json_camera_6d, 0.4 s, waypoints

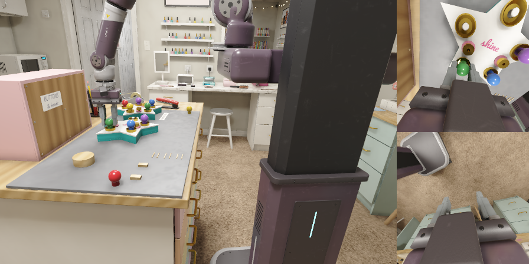R 507 -191 1046, -2 94 34, 13 -34 93, 63. L -337 -39 869, -3 94 35, 100 -1 10, 29. Base. Camera 348, 2 -94 -35
{"right": {"position": [0.507, -0.191, 1.046], "rotation": [-0.992, -0.064, 0.111, 0.126, -0.339, 0.932], "gripper": 0.063}, "left": {"position": [-0.337, -0.039, 0.869], "rotation": [-0.093, -0.350, 0.932, 0.995, -0.005, 0.097], "gripper": 0.029}, "base": [0.000, 0.000, 0.000]}

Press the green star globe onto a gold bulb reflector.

{"right": {"position": [0.508, -0.190, 1.046], "rotation": [-0.992, -0.065, 0.111, 0.126, -0.340, 0.932], "gripper": 0.063}, "left": {"position": [-0.334, -0.029, 0.873], "rotation": [-0.093, -0.350, 0.932, 0.995, -0.006, 0.097], "gripper": 0.015}, "base": [0.000, 0.000, 0.000]}
